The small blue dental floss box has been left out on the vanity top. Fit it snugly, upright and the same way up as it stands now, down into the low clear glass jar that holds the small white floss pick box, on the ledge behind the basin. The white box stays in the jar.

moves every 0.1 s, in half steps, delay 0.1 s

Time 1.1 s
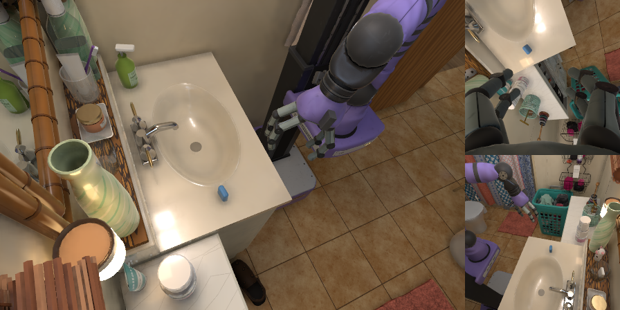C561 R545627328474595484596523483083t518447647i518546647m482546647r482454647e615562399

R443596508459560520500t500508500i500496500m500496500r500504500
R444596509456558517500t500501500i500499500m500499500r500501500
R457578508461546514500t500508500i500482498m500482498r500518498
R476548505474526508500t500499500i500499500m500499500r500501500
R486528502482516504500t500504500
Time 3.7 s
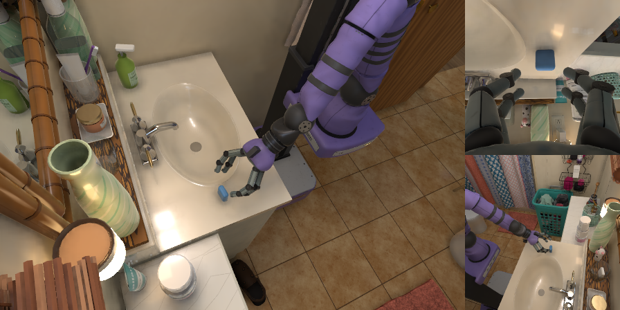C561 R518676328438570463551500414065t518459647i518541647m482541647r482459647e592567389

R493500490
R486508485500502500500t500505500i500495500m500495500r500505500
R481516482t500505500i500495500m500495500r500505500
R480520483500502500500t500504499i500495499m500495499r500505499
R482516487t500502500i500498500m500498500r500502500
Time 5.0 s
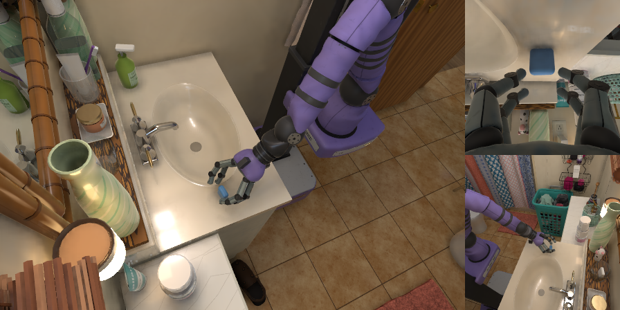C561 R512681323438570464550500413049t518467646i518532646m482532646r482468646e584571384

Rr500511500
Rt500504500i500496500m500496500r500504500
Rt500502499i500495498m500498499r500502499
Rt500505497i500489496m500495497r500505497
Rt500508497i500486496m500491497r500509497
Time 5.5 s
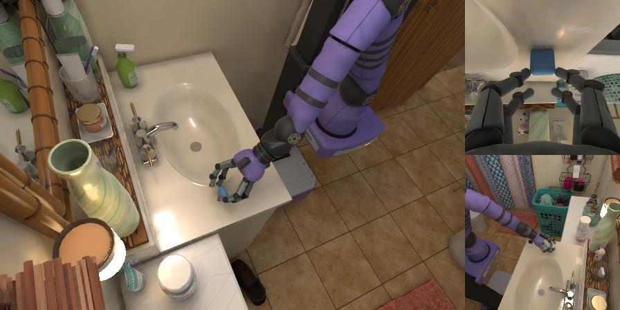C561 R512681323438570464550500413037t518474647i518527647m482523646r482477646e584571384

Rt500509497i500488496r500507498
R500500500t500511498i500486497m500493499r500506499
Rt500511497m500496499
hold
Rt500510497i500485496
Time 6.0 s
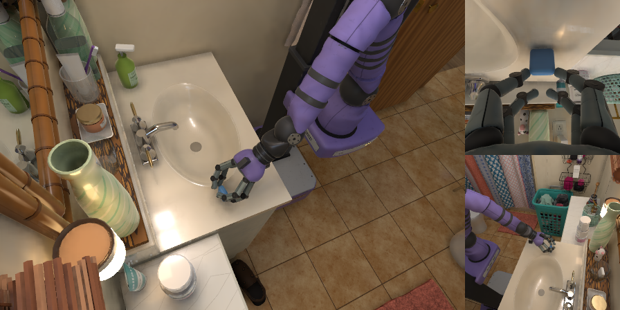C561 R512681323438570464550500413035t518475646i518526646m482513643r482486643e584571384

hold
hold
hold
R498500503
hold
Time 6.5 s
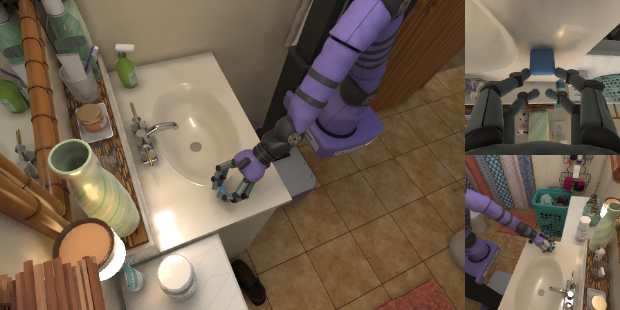C561 R512681323438570464550500413035t518475646i518526647m482512643r482487643e584571384

hold
R499500502
hold
R500498500
R501488498
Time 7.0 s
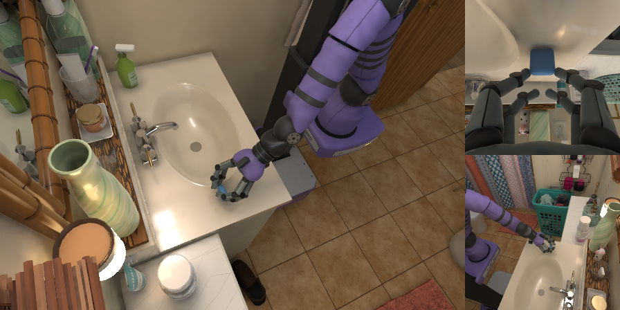C561 R511681324438570464550500413035t518475646i518526647m482512643r482487643e584571384

R498474499
R492456504
R484444508
R479442509
R475448511500498500500
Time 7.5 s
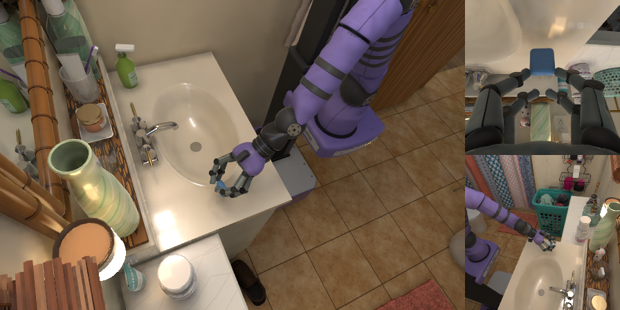C561 R510672324438569464550500413035t518475646i518526647m482512643r482487643e591568386

R472452512500496500500
R472454512
R469456512500498500500
R466456513500496500500
R461458516
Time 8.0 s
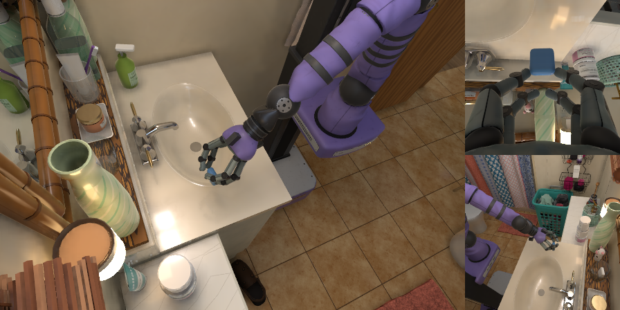C561 R503659327439570462552500415035t518475646i518526647m482512643r482487643e599566384

R451454524500498500500
R438444522502494501500
R421436524502494501500
R412436526499494502500
R408442522499494502500
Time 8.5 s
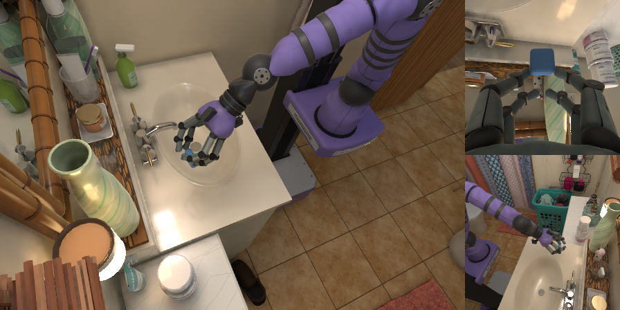C561 R486645333440570460556500417035t518475646i518526647m482512643r482487643e596567381

R403446521500494500500
R398454518500494500500
R397462512499494502500
R399470506
R410480499499498502500
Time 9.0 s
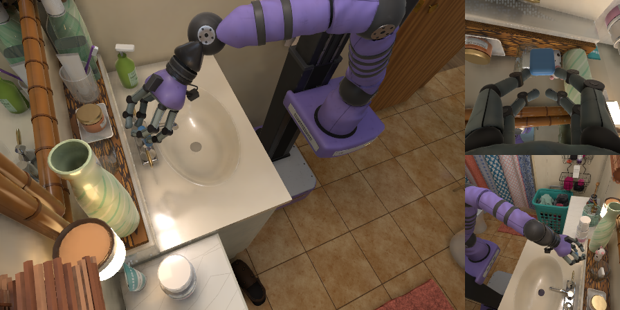C561 R460631337443570457561500420035t518475646i518526647m482512643r482487643e577577375

R424488489
R440496484
R454500484
R471502489
R483502493
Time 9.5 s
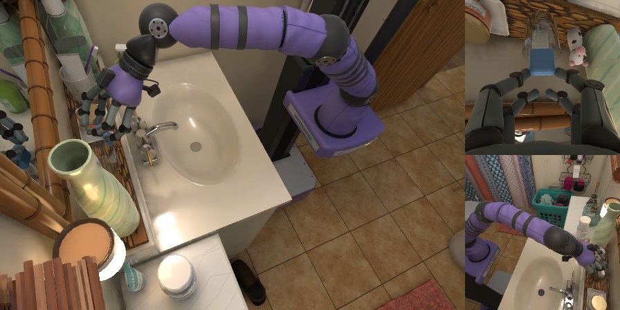C561 R440628335443570456561500421035t518475646i518526647m482512643r482487643e558593372

hold
hold
hold
hold
hold
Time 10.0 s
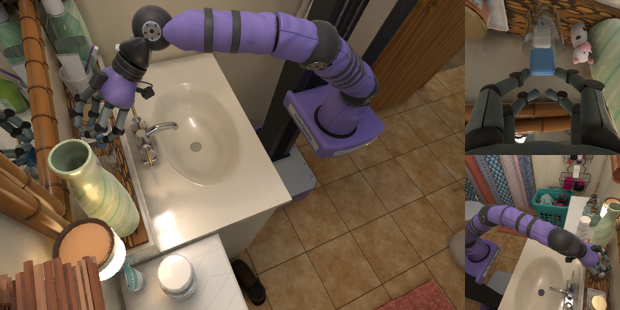C561 R438629334443569456561500421035t518475646i518526647m482512643r482487643e556595372

hold
R501498498
R502498497
hold
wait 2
R497498498
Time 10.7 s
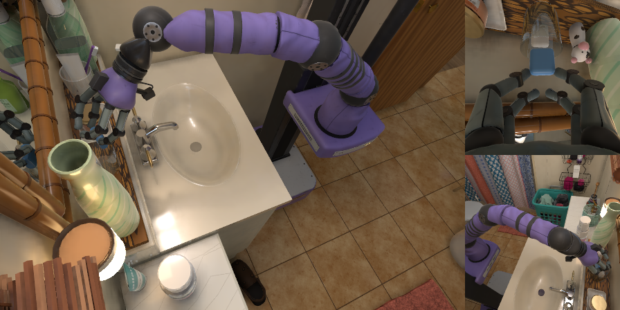C561 R438629333443569456561500421035t518475646i518526647m482512643r482487643e556595371

R492500497
R486506495501502498500
R486514492502504497500
R490526493502504497500
R495534496502506497500
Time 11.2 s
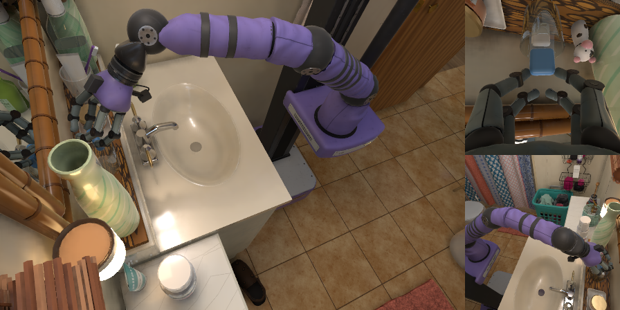C561 R436630332443570457560500420035t518475646i518526647m482512643r482487643e553599371

R498534499
R498532499
R501524498e503496500
R501518498e502496501
R502512501
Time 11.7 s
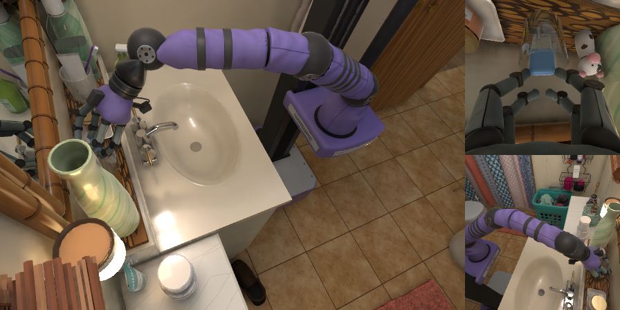C561 R435639331443572460558500419035t518475646i518526647m482512643r482487643e553600369

R500508500
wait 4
R500500500
hold
R499500502
hold
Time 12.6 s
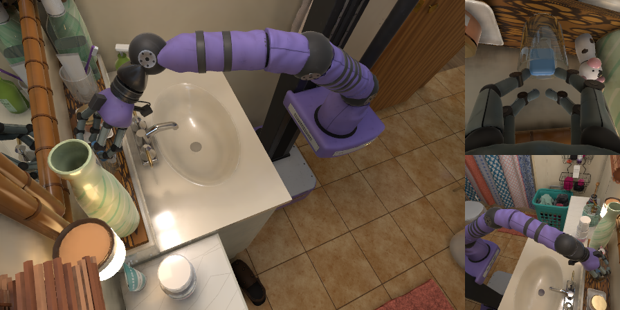C561 R435641331443572460558500419035t518475646i518526647m482512643r482487643e553599369

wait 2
Rt500505499i500492498
Rt500499500i500499500
Ri500501500m500501500r500499500
Rt500499500i500502500m500502500r500498500
Rt500499500i500502500m500503500r500497500
Rt500497500i500503500m500504501r500496501
hold
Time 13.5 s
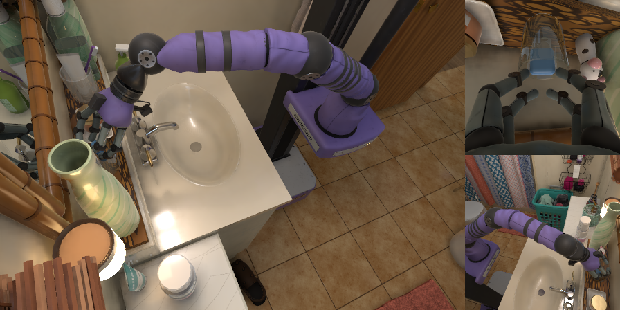C561 R435641331443572460558500419040t518473647i518528647m482514643r482485643e553600369

R502500501t500499500i500501500m500509502r500492502
Rt500501500i500499500m500510502r500491502
Rm500509502r500492502
R500500500
R500500497
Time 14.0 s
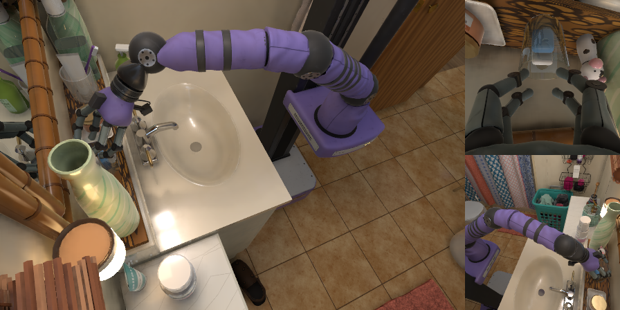C561 R435641332443572460558500418041t518472647i518529647m482525645r482475646e553599369

R501500498
hold
Rr500499500
R502494501t500495500i500505500m500506501r500493501
R505484504t500489500i500510500m500513501r500487501
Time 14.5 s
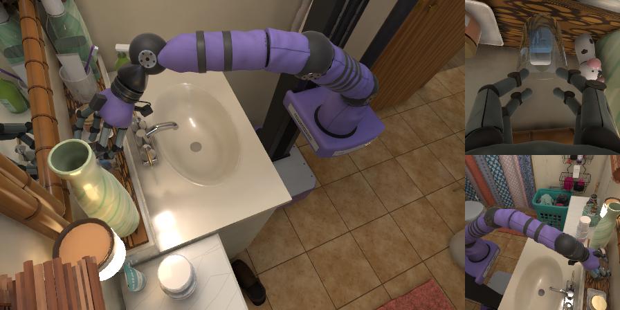C561 R435641331443572460558500419041t518472647i518529647m482526646r482474646e553599369

R515472511t500484500i500515500m500518501r500483501
R528460515t500485500i500515500m500517500r500483500
R549456521501502498500
R571458529504502495500
R580464533505500494500
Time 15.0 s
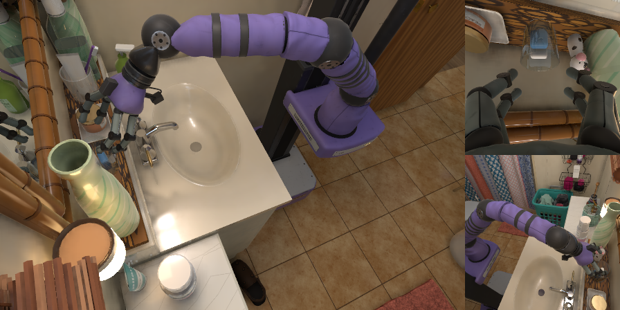C561 R444632335443572461557500418076t518453647i518546647m482546647r482454647e560591369

R575474532505500494500e565442522
R565486527505500494500m500501500e555454523
R552490523e544468517
R540494516502500497500
R526496512
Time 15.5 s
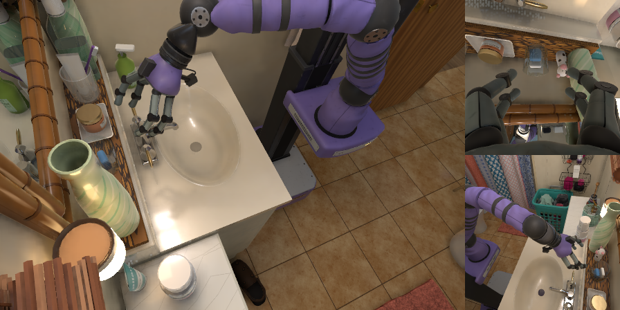C561 R462626343446576463557500418078t518453647i518547647m482547647r482453647e578577374

R514498505
hold
hold
hold
hold
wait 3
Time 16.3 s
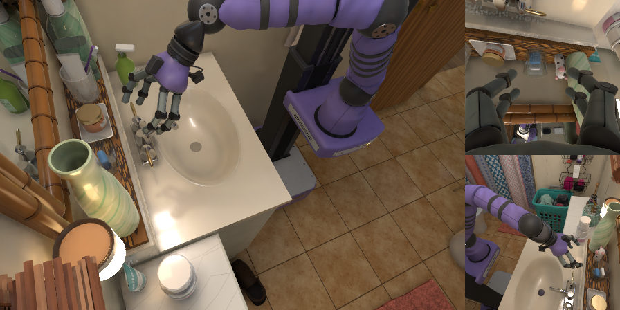C561 R465626344447576463557500418078t518453647i518547647m482547647r482452647e581575376

hold
hold
hold
hold
hold
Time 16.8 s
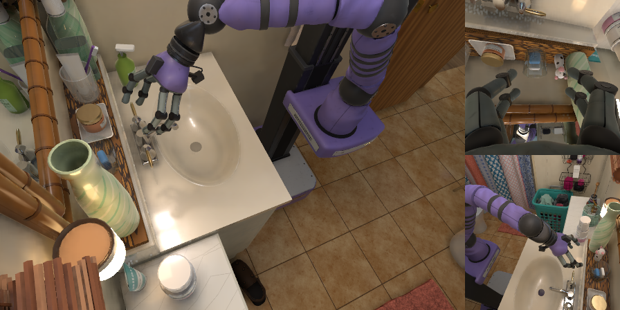C561 R465626344447576463558500418078t518453647i518547647m482547647r482452647e581575376

hold
hold
hold
hold
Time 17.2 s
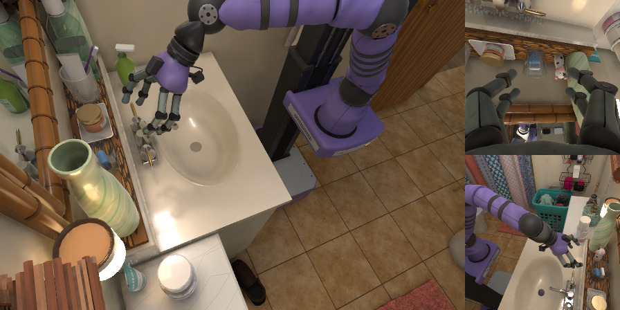C561 R465626344447576463558500418078t518453647i518547647m482547647r482452647e581575376

hold
hold
hold
hold
hold
hold
hold
hold
hold
hold
hold
hold
hold
hold
hold
hold
hold
hold
hold
hold
R498500503
R500500500
R502500497
R502498497
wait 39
R499500504
hold
hold
hold
hold
hold
hold
hold
hold
hold
hold
hold
hold
R496500505
R499500502
hold
hold
hold
hold
hold
hold
hold
hold
hold
hold
hold
hold
hold
hold
hold
hold
hold
hold
hold
hold
hold
hold
hold
hold
hold
hold
hold
hold
hold
hold
hold
hold
hold
R500498500
hold
R500500500
hold
hold
hold
hold
hold
hold
hold
hold
hold
hold
hold
hold
hold
hold
hold
hold
hold
hold
hold
hold
R499500504
R500500500
R501498496
done
